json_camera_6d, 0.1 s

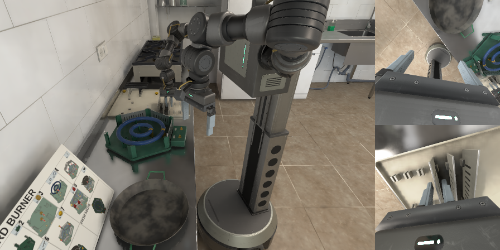R -124 -136 1565, 1 84 54, -100 1 1, 22. L 31 -6 754, 1 84 55, -62 -42 66, 110. Base. Camera 790, -1 -84 -54
{"right": {"position": [-0.124, -0.136, 1.565], "rotation": [-0.002, 0.543, -0.840, -1.000, 0.010, 0.009], "gripper": 0.022}, "left": {"position": [0.031, -0.006, 0.754], "rotation": [-0.784, 0.346, -0.515, -0.620, -0.422, 0.661], "gripper": 0.110}, "base": [0.000, 0.000, 0.000]}

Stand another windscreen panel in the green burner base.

{"right": {"position": [-0.124, -0.136, 1.565], "rotation": [-0.003, 0.543, -0.840, -1.000, 0.009, 0.009], "gripper": 0.000}, "left": {"position": [0.031, -0.006, 0.754], "rotation": [-0.784, 0.346, -0.515, -0.620, -0.422, 0.661], "gripper": 0.110}, "base": [0.000, 0.000, 0.000]}
